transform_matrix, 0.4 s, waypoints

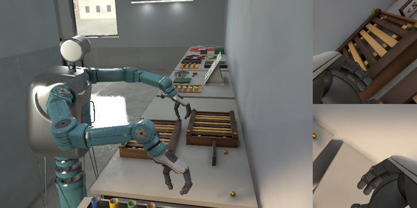R 556 -642 133, 0 1 -100, 87 -49 0, 28, tips 15 25 124, 24 68 125, 6 68 125. L 681 92 90, 0 1 -100, -97 26 1, 26, tips 15 -27 124, 23 -67 125, 7 -68 125. Base. Camera 468 -1385 686, 4 94 -33, 100 -5 -4
right matrix: 0.491 0.871 0.002 0.556 0.871 -0.491 0.007 -0.642 0.007 -0.001 -1.000 0.133; gripper: 0.028; thumb: 0.015 0.025 0.124; index: 0.024 0.068 0.125; middle: 0.006 0.068 0.125
left matrix: -0.258 -0.966 -0.004 0.681 -0.966 0.258 0.005 0.092 -0.004 0.006 -1.000 0.090; gripper: 0.026; thumb: 0.015 -0.027 0.124; index: 0.023 -0.067 0.125; middle: 0.007 -0.068 0.125
base: 0.000 0.000 0.000

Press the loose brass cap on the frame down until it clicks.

right matrix: 0.492 0.871 0.001 0.557 0.871 -0.492 0.007 -0.642 0.007 -0.002 -1.000 0.133; gripper: 0.029; index: 0.024 0.069 0.125
left matrix: -0.256 -0.967 0.006 0.671 -0.967 0.256 0.007 0.095 -0.009 -0.004 -1.000 0.095; thumb: 0.016 -0.026 0.124
